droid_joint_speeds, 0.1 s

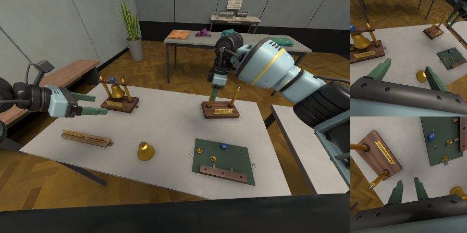R joints 106 28 -73 73 -99 103 153, 592 -201 1027, 0 0 -100, -94 35 0, 30. L joints 55 60 -14 124 -97 72 -2, 486 263 1086, 53 -55 -64, -72 -70 1, 90. Torso joints 452. Base. Camera 162 -2 1366, 67 -3 -74, -4 -100 0

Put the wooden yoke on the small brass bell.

[0.00, -0.02, 0.00, -0.05, 0.00, -0.01, -0.03, 0.72, 0.02, -0.02, -0.02, -0.03, -0.01, 0.01, -0.01, 0.18, 0.000, -0.071, 0.005, 0.16]
